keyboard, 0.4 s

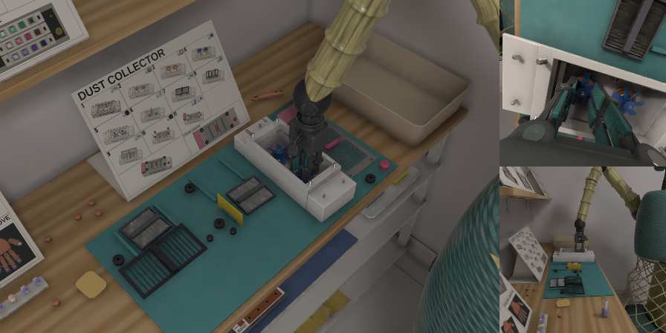R 133 1056 909, 0 100 0, -66 0 75, 29. Base. Camera 1124, 0 76 65, 100 0 0

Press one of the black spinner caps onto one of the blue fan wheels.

> a14 r43 s14 q5
